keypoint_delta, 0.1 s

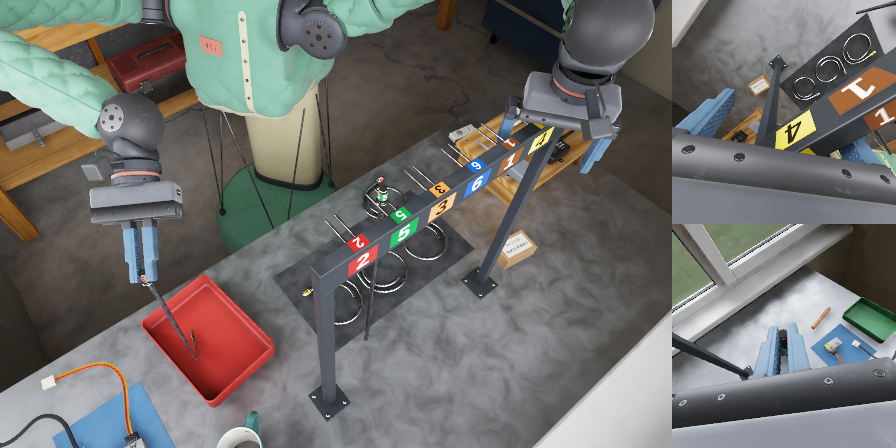R -266 591 331, 11 50 -86, -99 0 -12, 9. L 297 530 491, 0 100 0, -96 0 27, 110. Camera 1009, 0 82 57, 100 0 0

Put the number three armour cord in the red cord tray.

R521544499490500499509500501 L500500500
